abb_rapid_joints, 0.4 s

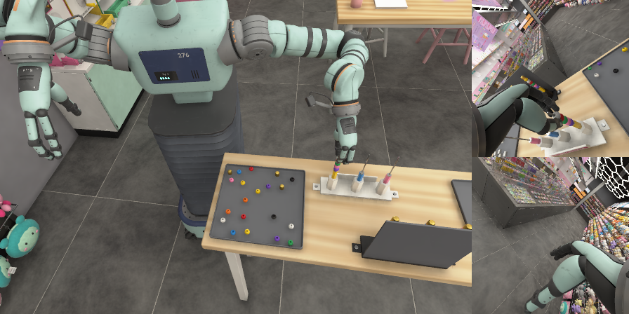R joints 139 56 -90 88 -111 99 -149, 527 -84 1251, 0 0 -100, 100 0 0, 81, tips 13 -10 103, 18 89 104, 3 90 105. L joints -18 72 38 129 91 -90 60, 376 454 960, 1 0 -100, -98 -18 0, 11, tips 13 -26 105, 21 -50 106, 6 -50 106. Torso joints 213. Base. Camera 866 248 1592, -62 -9 -78, -3 100 -9
T_ROB_R: MoveAbsJ [139.0,56.2,-89.7,87.8,-111.4,98.8,-149.2], vmax, fine, tool0;
T_ROB_R: g_MoveTo 80.6;
T_ROB_R: Set_thumb [12.6,-10.3,103.3];
T_ROB_R: Set_index [17.8,89.0,104.3];
T_ROB_R: Set_middle [3.4,89.6,105.3];
T_ROB_L: MoveAbsJ [-17.8,71.7,37.7,129.1,91.0,-90.4,60.2], vmax, fine, tool0;
T_ROB_L: g_MoveTo 11.2;
T_ROB_L: Set_thumb [12.5,-26.2,104.6];
T_ROB_L: Set_index [20.5,-49.7,105.9];
T_ROB_L: Set_middle [5.8,-50.2,105.6];
Set_torso [212.6];
Set_base [0.0,0.0,0.0];

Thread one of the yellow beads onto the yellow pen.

T_ROB_L: g_MoveTo 19.5;
T_ROB_L: Set_thumb [12.5,-23.7,104.6];
T_ROB_L: Set_index [20.5,-55.4,105.8];
T_ROB_L: Set_middle [5.8,-55.4,105.6];
